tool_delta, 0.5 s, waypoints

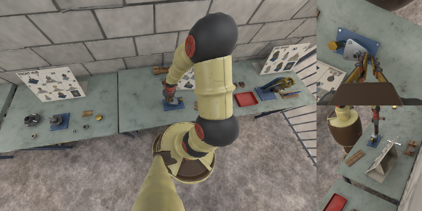R 83 836 388, 1 100 -1, -85 0 -53, 12. Base. Camera 937, 0 93 38, 100 0 0

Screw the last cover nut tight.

R499500500500499468515 B500500500
